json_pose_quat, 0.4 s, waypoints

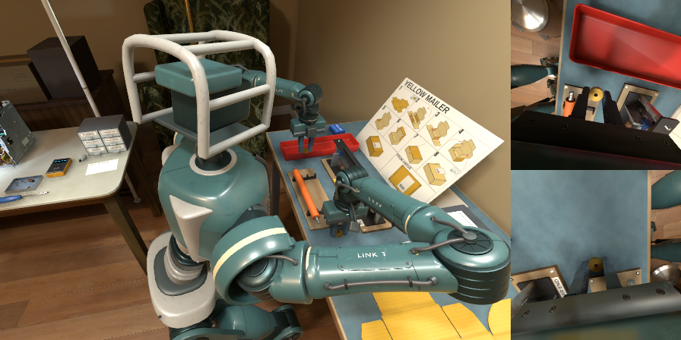R 341 -100 15, 1 -1 -100, -98 21 -1, 25. L 405 219 82, 1 -1 -100, 98 -18 1, 24. Base. Camera -46 -460 679, 26 71 -66, 93 -37 -3
{"right": {"position": [0.341, -0.100, 0.015], "rotation": [0.002, -0.630, 0.777, -0.006], "gripper": 0.025}, "left": {"position": [0.405, 0.219, 0.082], "rotation": [0.007, 0.768, 0.641, 0.001], "gripper": 0.024}, "base": [0.000, 0.000, 0.000]}

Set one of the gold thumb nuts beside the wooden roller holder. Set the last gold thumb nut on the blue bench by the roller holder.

{"right": {"position": [0.341, -0.100, 0.013], "rotation": [0.001, -0.630, 0.777, -0.005], "gripper": 0.020}, "left": {"position": [0.404, 0.219, 0.017], "rotation": [0.006, 0.775, 0.631, 0.001], "gripper": 0.020}}
